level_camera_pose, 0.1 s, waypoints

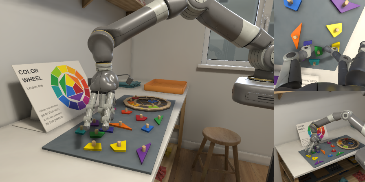R -99 252 626, 9 99 -5, -15 -4 -99, 32, tips 0 -28 176, 30 125 157, 0 27 178, -30 125 157. Camera 341, 1 23 97, 100 -4 0
R475563407509599495485496401032t500500500i500500500m500500500r500500500

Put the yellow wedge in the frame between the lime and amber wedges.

R469564394508599494489495401032m500500501
